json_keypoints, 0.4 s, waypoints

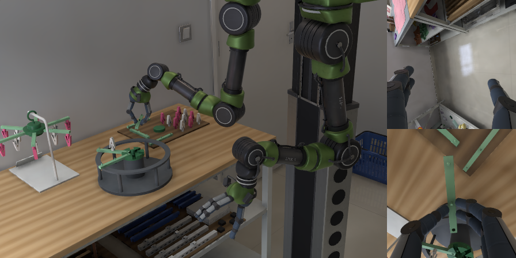R 383 -572 157, 14 -4 -99, -87 47 -14, 10, tips 0 -13 145, 12 15 147, -12 14 147. L 431 220 124, 71 1 -71, -71 0 -71, 126, tips 0 75 145, 12 -74 147, -12 -74 147. Base. Camera 967 1251 955, -38 -83 -41, -90 44 -5
{"right": {"points": [366.4, -567.4, 275.6, 396.2, -578.7, 158.9, 370.2, -564.6, 154.8], "thumb": [0.0, -12.5, 145.1], "index": [11.5, 14.7, 146.7], "middle": [-11.5, 14.1, 146.5]}, "left": {"points": [346.5, 219.6, 209.0, 379.7, 220.3, 72.5, 483.0, 220.4, 175.8], "thumb": [0.0, 75.2, 145.4], "index": [11.5, -74.1, 146.5], "middle": [-11.5, -74.1, 146.5]}, "base": [0.0, 0.0, 0.000]}

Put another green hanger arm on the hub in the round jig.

{"right": {"points": [430.2, -467.7, 273.0, 463.3, -474.9, 157.4, 444.3, -470.2, 153.4], "thumb": [0.0, -7.2, 143.3], "index": [11.5, 9.6, 145.1], "middle": [-11.5, 9.7, 145.2]}, "left": {"points": [346.1, 220.1, 208.7, 379.4, 220.6, 72.3, 482.7, 220.7, 175.6]}, "base": [0.0, 0.1, 0.000]}
